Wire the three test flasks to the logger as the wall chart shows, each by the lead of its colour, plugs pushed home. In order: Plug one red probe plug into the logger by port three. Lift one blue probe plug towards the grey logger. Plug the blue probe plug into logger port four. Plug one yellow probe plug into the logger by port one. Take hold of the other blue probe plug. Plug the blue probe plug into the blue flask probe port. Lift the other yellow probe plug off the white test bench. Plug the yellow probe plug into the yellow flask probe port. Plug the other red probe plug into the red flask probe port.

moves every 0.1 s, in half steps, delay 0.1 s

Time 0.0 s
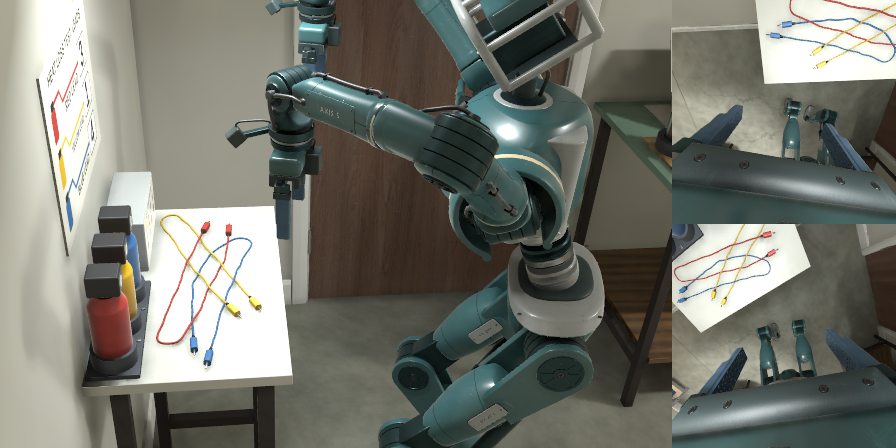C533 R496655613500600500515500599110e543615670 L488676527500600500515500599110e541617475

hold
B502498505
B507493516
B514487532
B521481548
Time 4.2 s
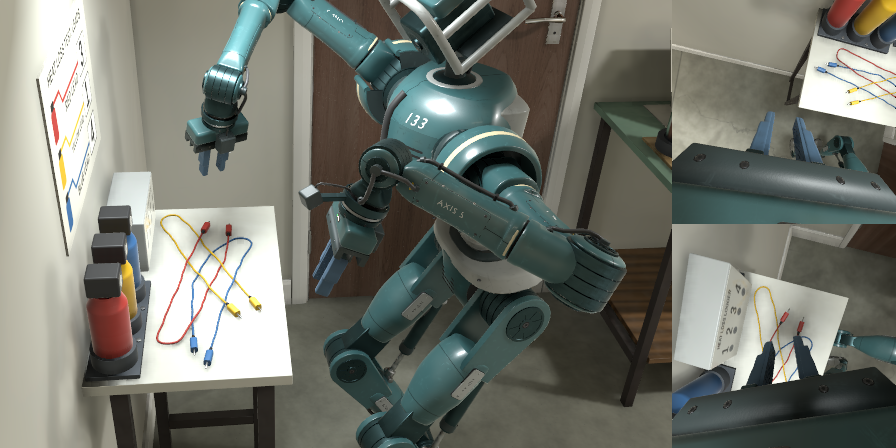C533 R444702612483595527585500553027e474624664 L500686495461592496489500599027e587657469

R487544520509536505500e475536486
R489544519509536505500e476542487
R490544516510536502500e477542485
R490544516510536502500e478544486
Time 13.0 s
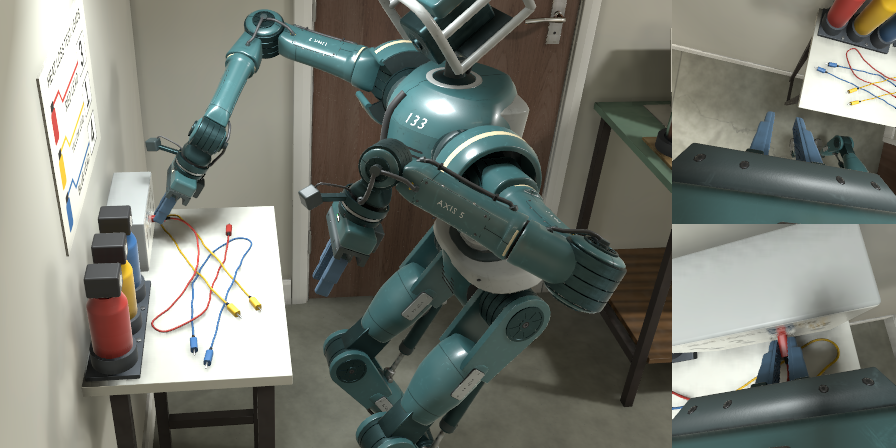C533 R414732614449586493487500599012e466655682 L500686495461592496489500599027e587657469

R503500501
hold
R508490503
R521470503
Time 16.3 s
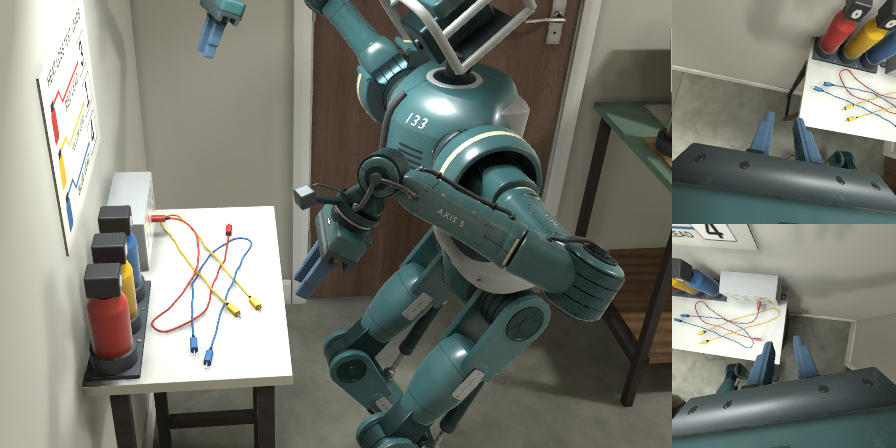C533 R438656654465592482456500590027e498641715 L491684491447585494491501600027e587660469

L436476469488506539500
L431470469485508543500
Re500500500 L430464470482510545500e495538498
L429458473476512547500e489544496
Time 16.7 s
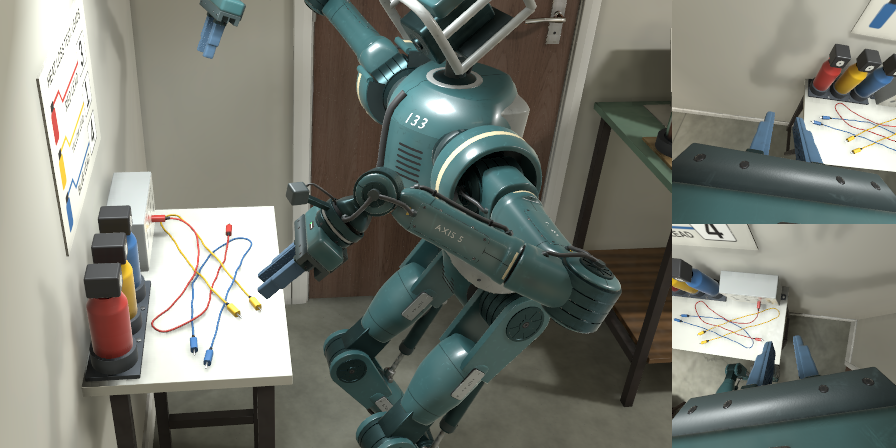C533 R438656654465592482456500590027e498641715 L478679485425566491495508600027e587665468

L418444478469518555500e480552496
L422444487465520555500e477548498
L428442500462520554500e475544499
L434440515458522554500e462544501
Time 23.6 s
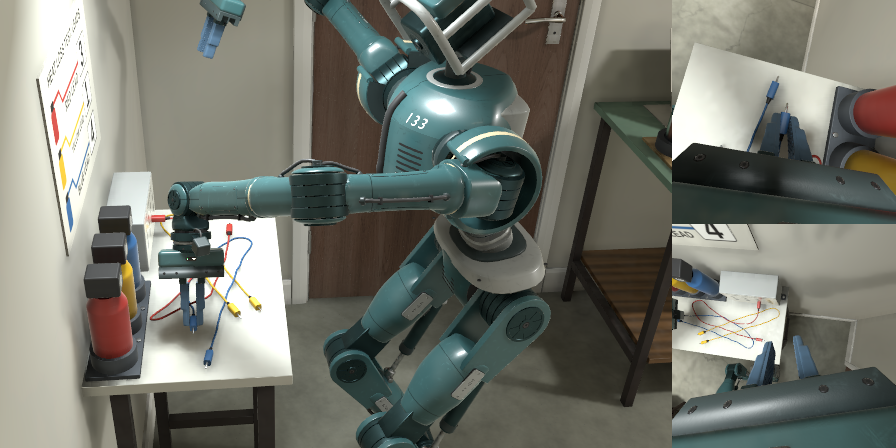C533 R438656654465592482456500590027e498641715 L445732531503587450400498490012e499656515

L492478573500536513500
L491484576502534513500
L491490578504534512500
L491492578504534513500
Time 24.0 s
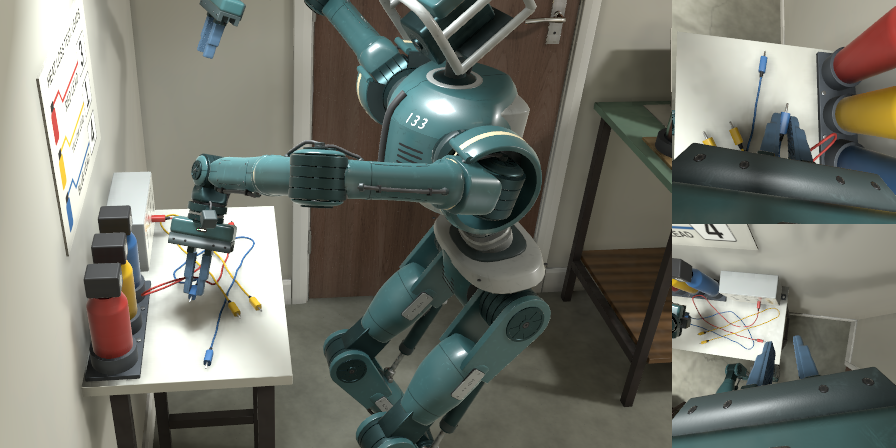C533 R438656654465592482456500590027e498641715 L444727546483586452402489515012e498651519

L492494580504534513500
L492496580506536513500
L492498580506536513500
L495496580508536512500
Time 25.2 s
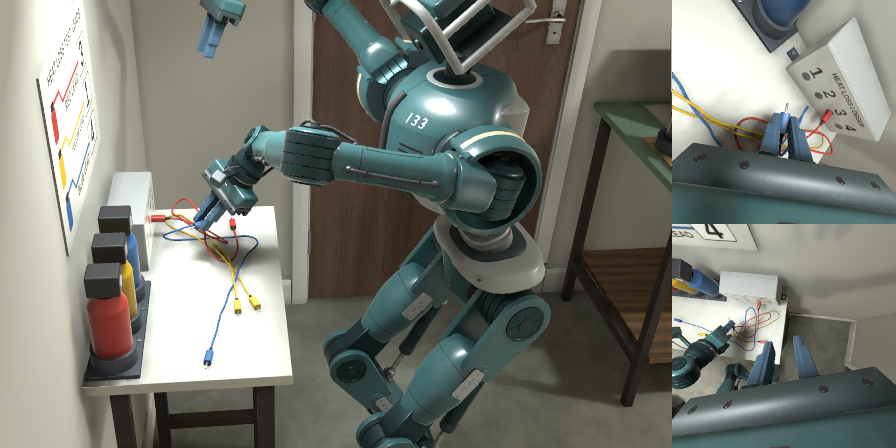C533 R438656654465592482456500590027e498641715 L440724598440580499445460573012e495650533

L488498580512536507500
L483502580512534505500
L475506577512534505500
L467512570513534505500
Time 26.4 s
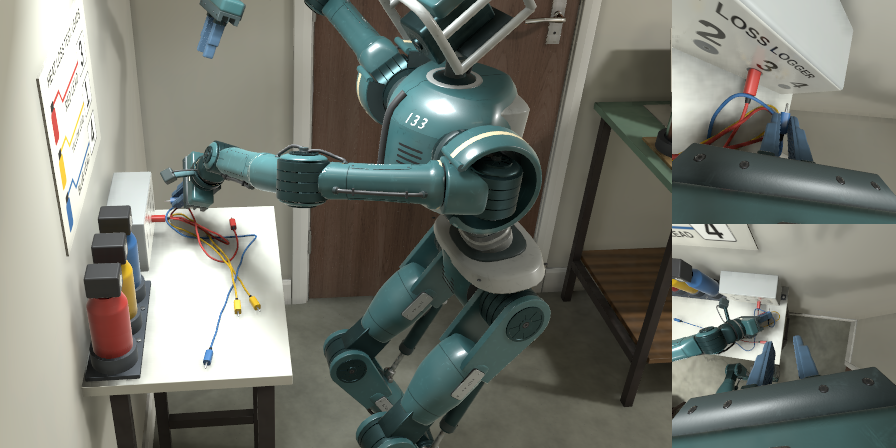C533 R438656654465592482456500590027e498641715 L423731630447572545491443581012e492668545

hold
hold
L495510507
L492520511
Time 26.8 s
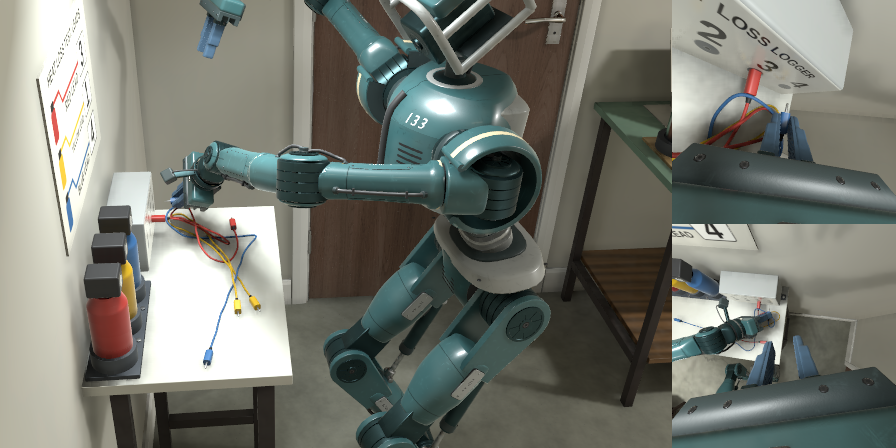C533 R438656654465592482456500590027e498641715 L423731629446572544491443581012e492667545

L495516509
L497506504500502500500
L500500500
hold
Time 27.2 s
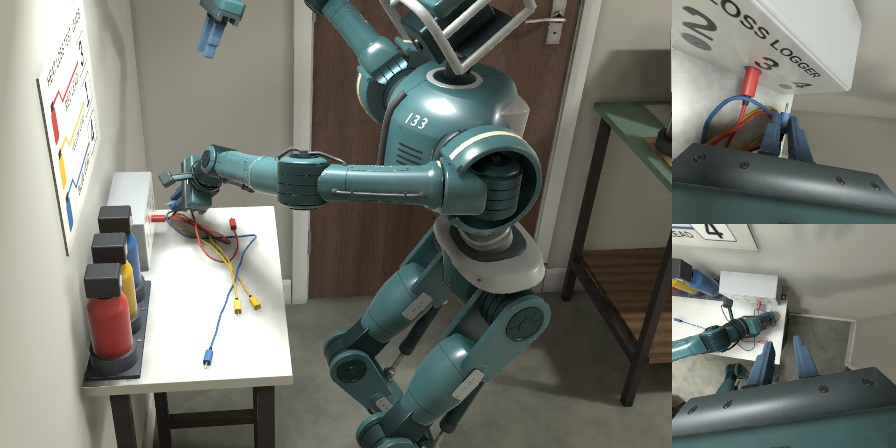C533 R438656654465592482456500590027e498641715 L422733631447572545491443581012e492670547

hold
L496500496
L492502488500498500500
L489502487
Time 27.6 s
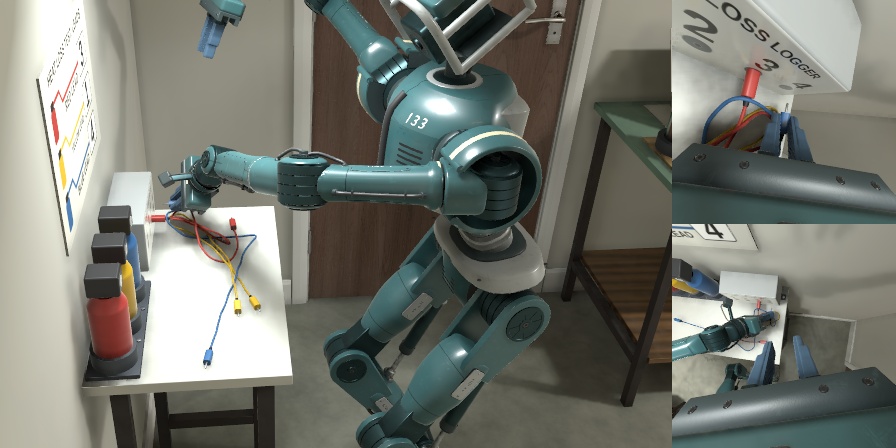C533 R438656654465592482456500590027e498641715 L422733631447572545491443581012e492670547

L491502491
L488500495
L485500496
L479500499
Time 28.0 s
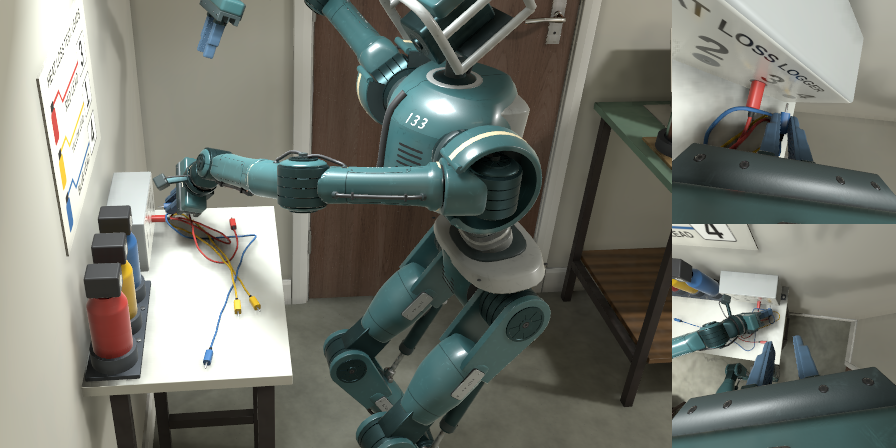C533 R438656654465592482456500590027e498641715 L419733629447572544491443581012e492671546

L477500498
L473500495
L473502495
L475502494
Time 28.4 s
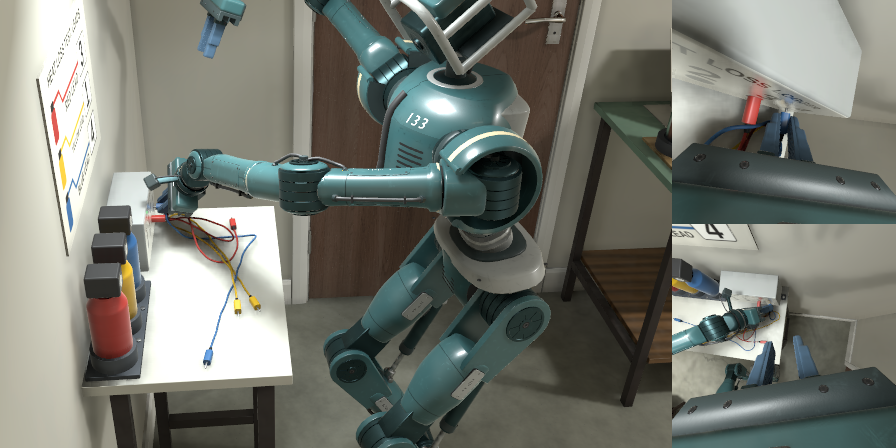C533 R438656654465592482456500590027e498641715 L415733628448572545490443581012e492674549

R498502501 L475502494
hold
L482502495
hold
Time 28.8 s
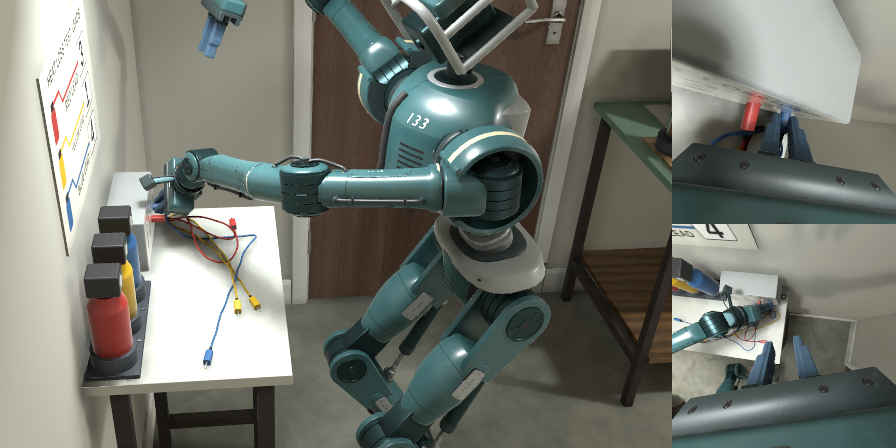C533 R438656654465592483456500590027e498641715 L414733628448573545491443582012e493675551

hold
L493500499
L502500499
L504500500
hold
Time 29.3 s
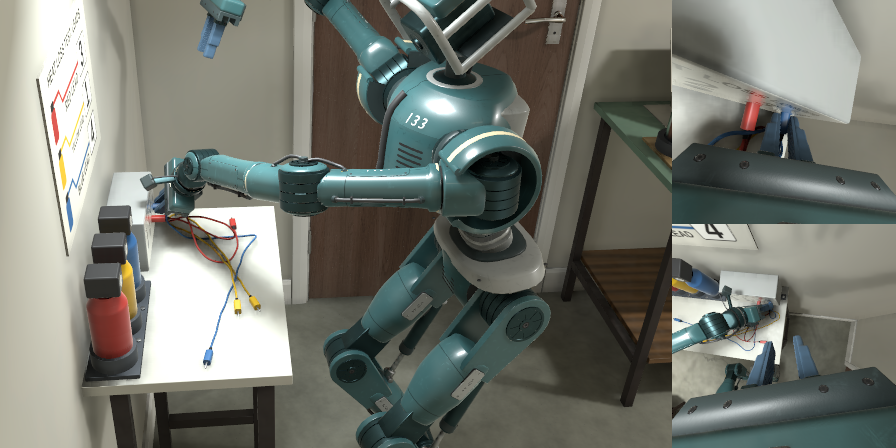C533 R438656654465592482456500590027e498641715 L414733628447572545491443581012e492674550

hold
hold
L504500500499500498510
hold
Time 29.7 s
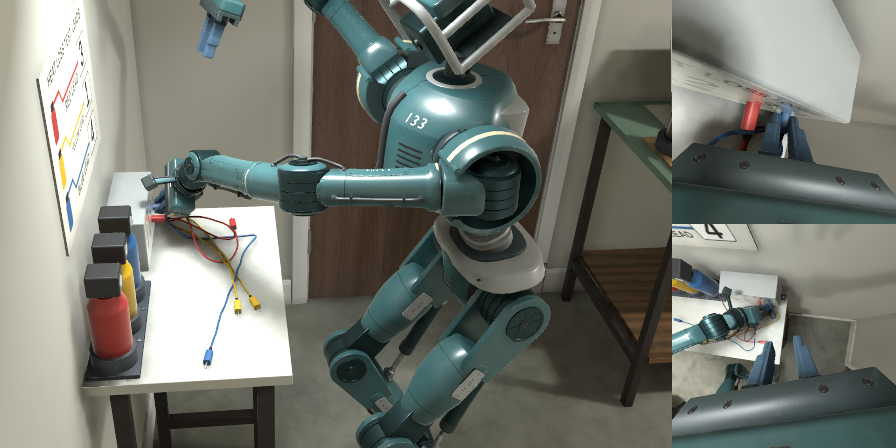C533 R438656654465592482456500590027e498641715 L414734628447572545491443581012e492674550

hold
hold
L502498499
L517480489
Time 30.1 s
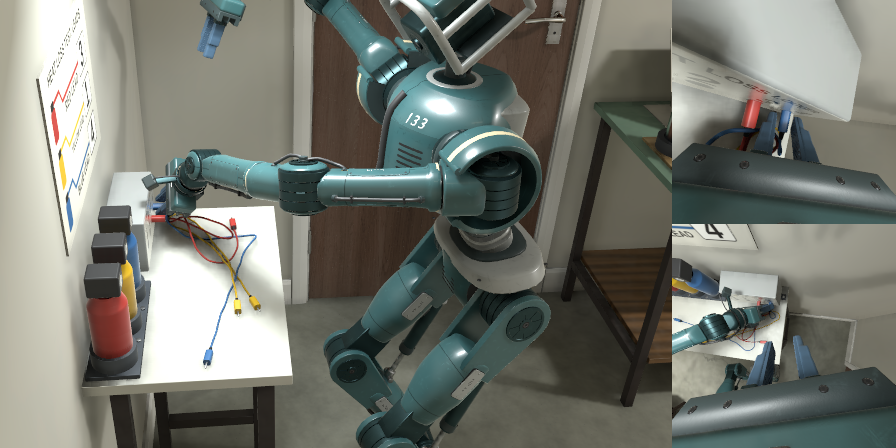C533 R438656654465592482456500590027e498641715 L414733628447572544490443581022e492674549

Re500500500 L533460477500496500500e498440454
L544442467496486500500e501412457
L549434463490474498500e507408470
L546434462487468497500
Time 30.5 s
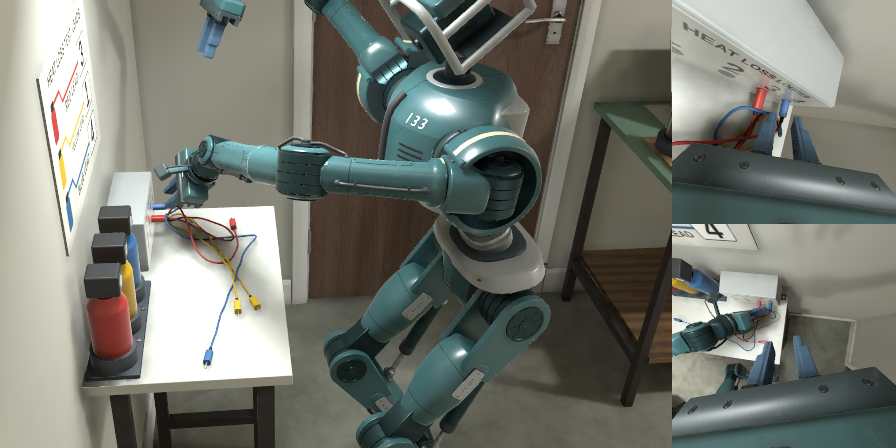C533 R438656654465592482456500590027e498641715 L422724623444573539485445582022e492663542

L542436464487464495500
L540440464488462493500
L540440464488462493500
L540440464487464491500
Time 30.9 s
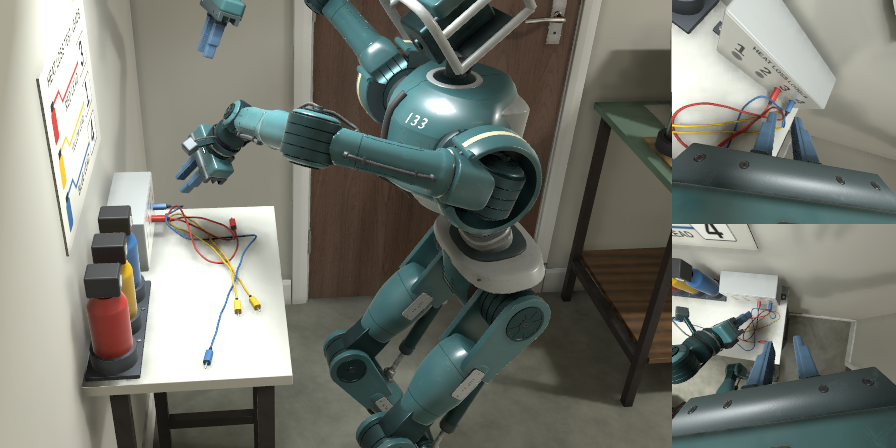C533 R438656654465592482456500590027e498641715 L430711614439577516462453579022e495646540

L540440464487464491500
L542446459488464490500
L545454451488462490500
L546468439488462490500
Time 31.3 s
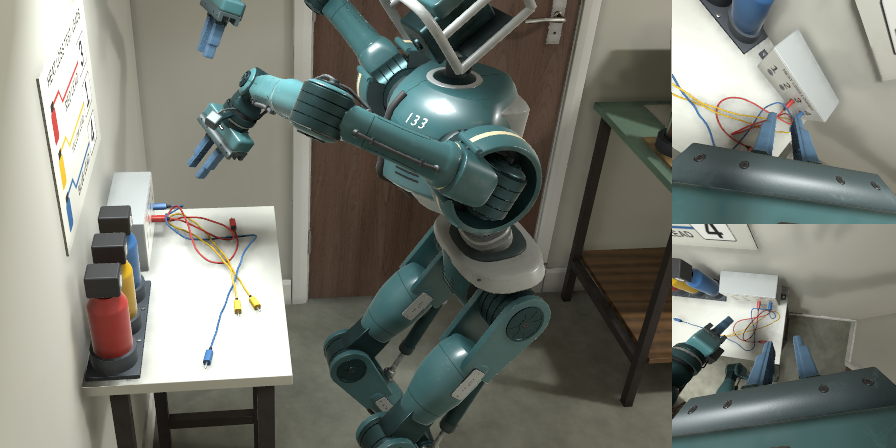C533 R438656654465592482456500590027e498641715 L439699605442581493439462570022e499635542

L546484435490464489500
L541502429491464487500
L537518426491462487500
L534532428491462487500
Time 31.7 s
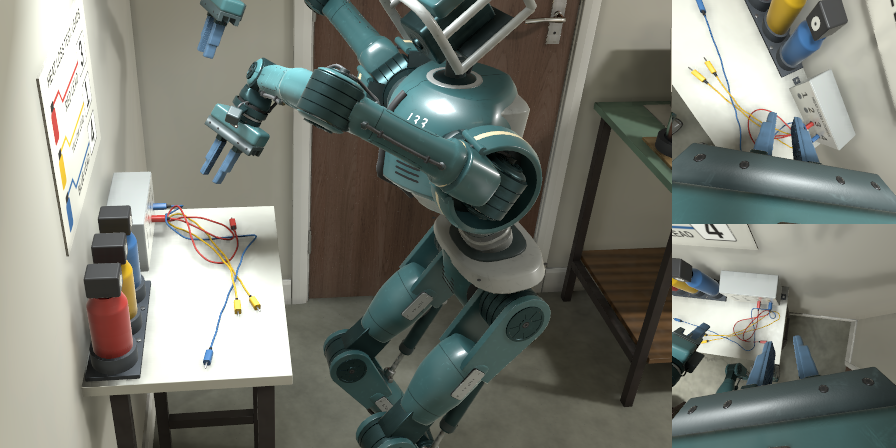C533 R438656654465592482456500590027e498641715 L448696591453584473420472553022e502630539

L531540431493462486500
L526546436493464486500
L525548437493464486500e492518488
L523550438496464487500e491520487
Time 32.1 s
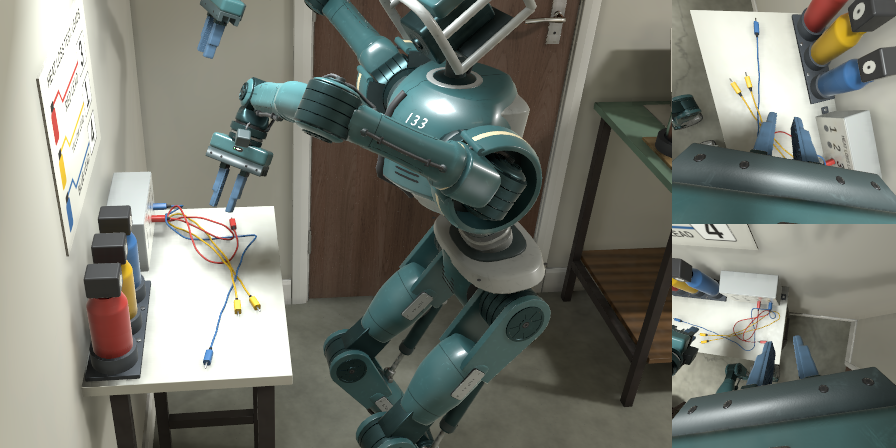C533 R438656654465592482456500590027e498641715 L454705576470586458406482530022e501632535

L522552440497464486500
L521556443497462486500
L520556446497464486500
L522562449500464487500
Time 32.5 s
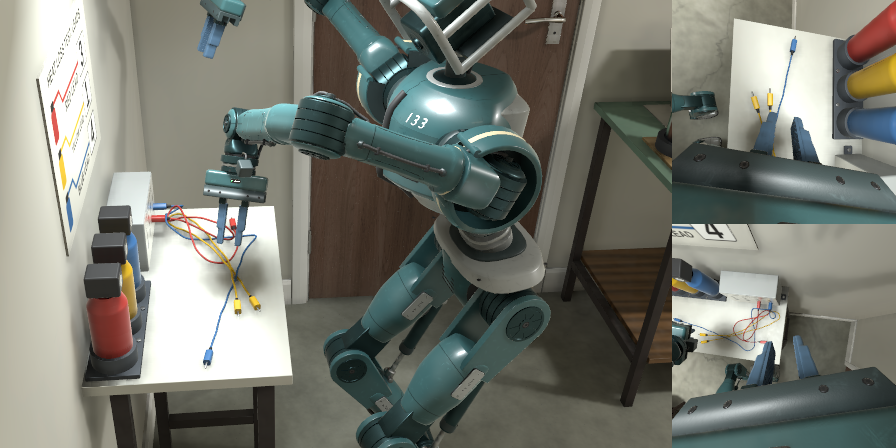C533 R438656654465592482456500590027e498641715 L458716564492586450400493504022e499637532

L521564452501468488500
L515560466500478491500
L508550480500488496500
L503530492
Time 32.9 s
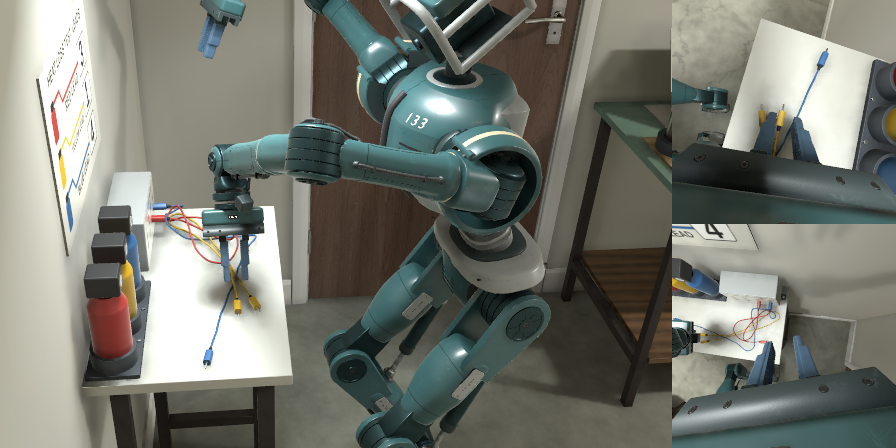C533 R438656654465592482456500590027e498641715 L462729555508587451401500484022e497646527

hold
L500500500
hold
hold
hold
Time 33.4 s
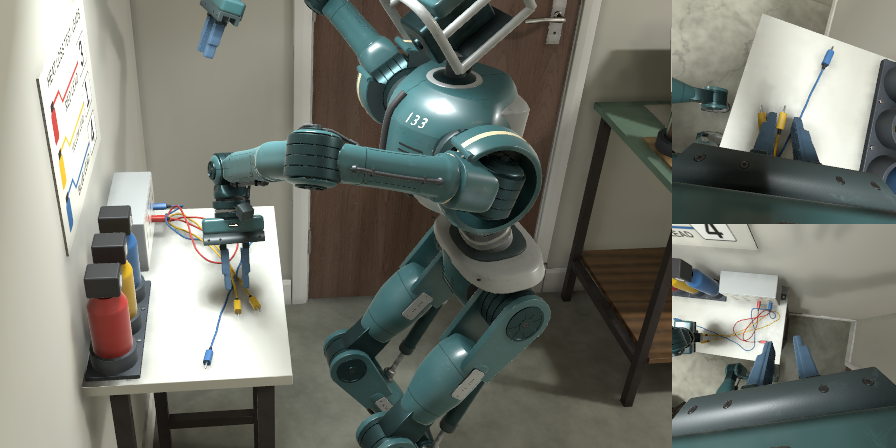C533 R438656654465592482456500590027e498641715 L462732554509587451401500483022e496648527

L499516498500502500500
L500534496
L501542497500504500500
L502540499
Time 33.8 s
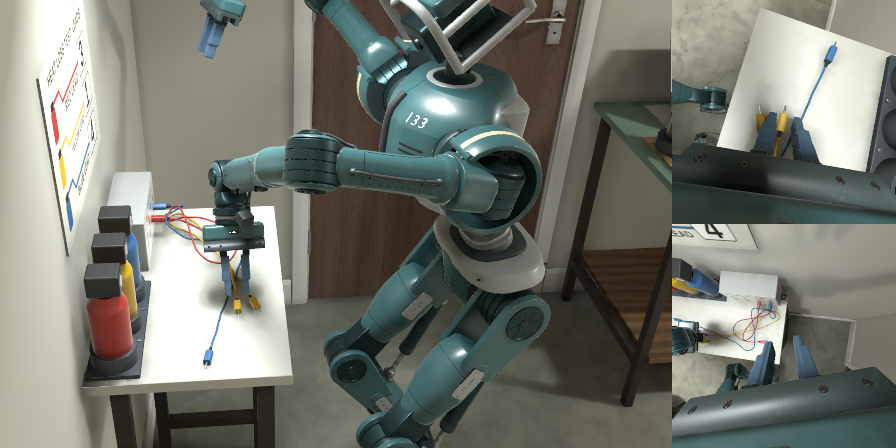C533 R438656654465592482456500590027e498641715 L462736554508587451401500484022e496650527

L500534500
L500526500
L500512500500500500500
hold
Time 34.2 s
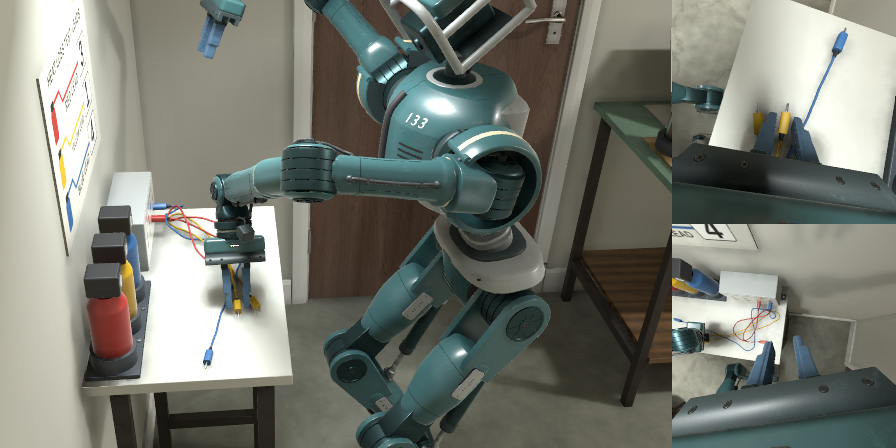C533 R438656654465592482456500590027e498641715 L463743554507587451401500485022e495655528

L500500500
hold
L500500500500500500478
hold
hold
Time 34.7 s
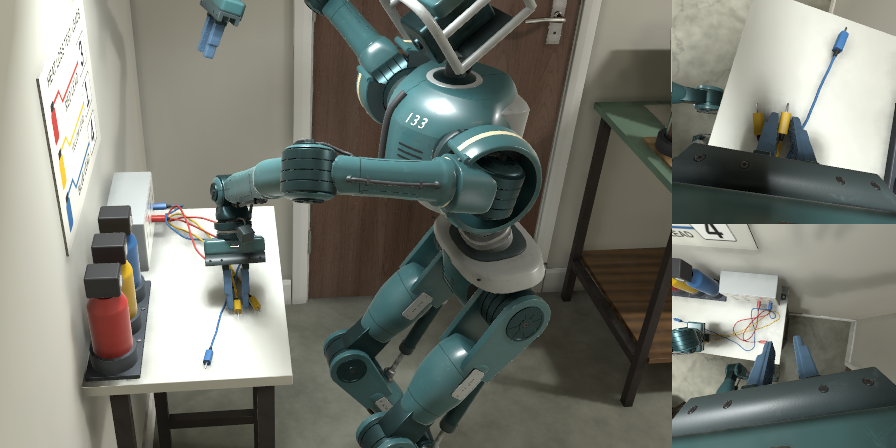C533 R438656654465592482456500590027e498641715 L463743554507587451401500485013e495655528

hold
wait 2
L498476501500504500500
L497454504500508500500
L492448511500518500500
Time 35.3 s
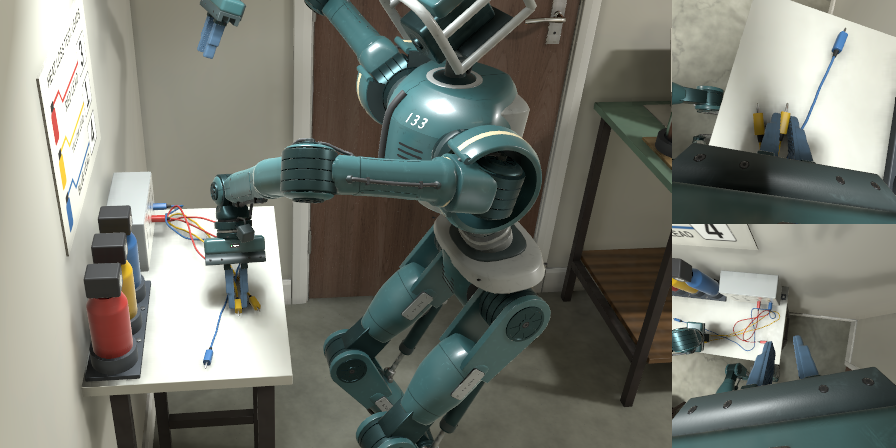C533 R438656654465592482456500590027e498641715 L462741554507587450401500487012e495654527

L486460518500530500500e505468511
L481470525500536500500
L479476530500538500500
L477482534500538500500
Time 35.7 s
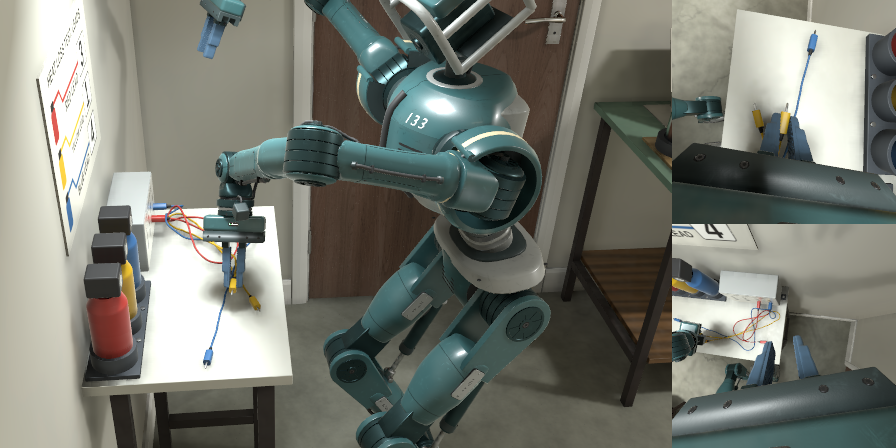C533 R438656654465592482456500590027e498641715 L460732557497587450400500506012e496647529

L476488537500536500500
L477492538500536500500
L477496538501538502500
L477498538501538502500
